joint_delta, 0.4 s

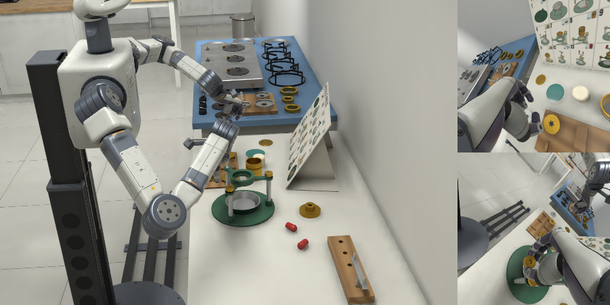R joints 34 37 -47 122 77 -82 -38, 364 -65 182, 1 0 -100, -20 98 0, 19, tips 15 27 124, 23 63 125, 6 60 125, -10 43 56, -22 42 51. L joints 49 72 -72 128 32 -90 105, 441 355 172, -1 0 -100, -70 -72 0, 12, tips 17 -28 107, 17 -66 108, 7 -44 74, -10 -40 66, -21 -39 59. Torso joints 739. Base. Camera 390 -1559 1047, 1 89 -47, 100 -4 -4

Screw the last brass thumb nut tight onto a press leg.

R620289408326511443428485t501514496i499494498m500495498r500500500l500500500 L500500500501500500501499t500500500i500500500m500500500r500500500l500500499 B500500500
